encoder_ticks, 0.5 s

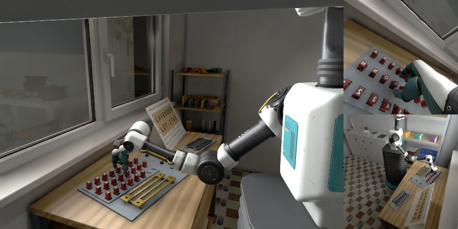R joints 43 4 71 -11 -75 23, 653 -301 63, 0 0 -100, 91 -42 -1, 22, tips 15 21 124, 15 73 125, 6 43 74, -10 40 66, -22 39 60. Torso joints 287. Base. Camera 280 516 544, 17 -95 -25, -98 -18 2
2539,2090,2852,1921,1194,2307,22,15,21,124,15,73,125,6,43,74,-10,40,66,-22,39,60,287,0,0,2048

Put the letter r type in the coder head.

2526,2088,2816,1917,1242,2319,9,15,30,124,15,64,125,6,43,74,-10,40,66,-21,39,60,287,0,0,2048
